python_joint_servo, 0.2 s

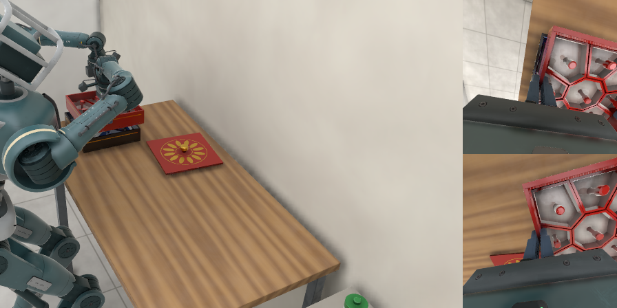R joints 112 -15 -102 73 -63 81 82, 374 161 129, -2 -1 -100, -1 100 -1, 6. L joints 126 71 -122 105 -79 89 32, 419 378 125, 1 -1 -100, 1 -100 1, 6. Torso joints 300. Base. Camera -184 -1435 1103, 48 69 -55, 85 -52 9
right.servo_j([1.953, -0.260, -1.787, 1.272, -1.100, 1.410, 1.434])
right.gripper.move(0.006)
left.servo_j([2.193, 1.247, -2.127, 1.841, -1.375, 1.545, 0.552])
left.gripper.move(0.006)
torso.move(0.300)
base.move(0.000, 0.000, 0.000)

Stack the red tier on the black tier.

right.servo_j([1.958, -0.264, -1.778, 1.270, -1.108, 1.391, 1.446])
right.gripper.move(0.000)
left.servo_j([2.193, 1.251, -2.126, 1.834, -1.386, 1.558, 0.543])
left.gripper.move(0.000)
